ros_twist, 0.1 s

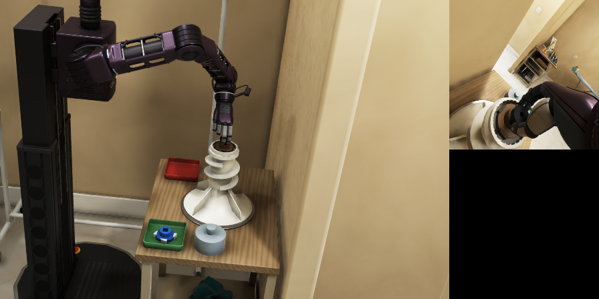R 502 -64 279, 0 1 -100, 7 -100 -1, 31, tips 12 17 105, 20 60 105, 5 60 105, -8 34 55, -18 33 50. Base. Camera 472 -1764 1208, 2 87 -50, 99 4 10

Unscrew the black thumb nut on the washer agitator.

twist: {linear: {x: 0.000, y: 0.000, z: 0.000}, angular: {x: 0.01, y: 0.00, z: 1.53}}
gripper: {position: 0.011}
thumb: {thumb_x: 0.010, thumb_y: 0.097, thumb_z: -0.036}
index: {index_x: -0.001, index_y: -0.052, index_z: -0.010}
middle: {middle_x: 0.000, middle_y: -0.052, middle_z: -0.015}
ring: {ring_x: 0.000, ring_y: 0.000, ring_z: -0.011}
little: {little_x: 0.000, little_y: 0.001, little_z: -0.012}
cmd_vel: {linear: {x: 0.000, y: 0.000}, angular: {z: 0.00}}
